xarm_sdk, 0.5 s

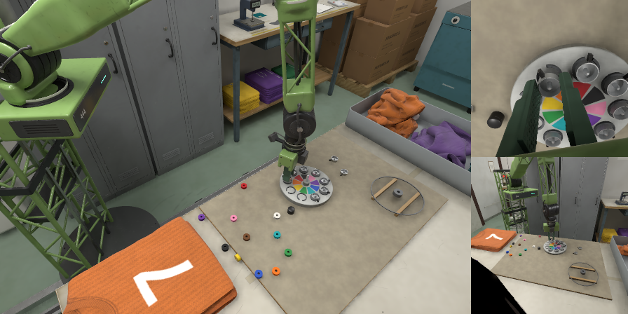R 790 -129 44, 0 0 -100, 56 83 0, 23. Base. Camera 580 -760 741, 4 73 -68, 100 -6 -1
arm.set_servo_cartesian([790.1, -129.5, 43.6, -179.9, -0.2, 145.6])
arm.set_gripper_position(189)
base.move(0.0, 0.0, 0.0)

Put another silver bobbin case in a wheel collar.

arm.set_servo_cartesian([790.3, -129.3, 30.6, -179.9, -0.2, 145.6])
arm.set_gripper_position(152)
base.move(0.0, -0.1, 0.0)
